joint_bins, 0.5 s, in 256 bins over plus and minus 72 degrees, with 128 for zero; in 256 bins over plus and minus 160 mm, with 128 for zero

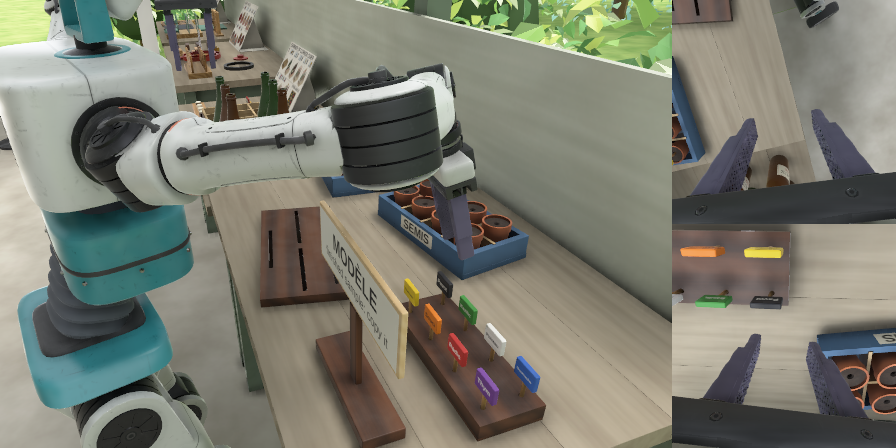R joints 120 61 -120 108 -92 77 -111, 490 -343 131, 23 -11 -97, 39 92 -1, 54. L joints 141 69 -105 108 -61 115 -68, 340 351 323, 0 -1 -100, -93 37 0, 65. Torso joints 370. Base. Camera -71 -824 563, 49 73 -49, 82 -57 -2

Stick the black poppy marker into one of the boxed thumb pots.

130 142 127 138 127 129 116 109 128 128 128 128 128 128 128 129 128 128 128 128
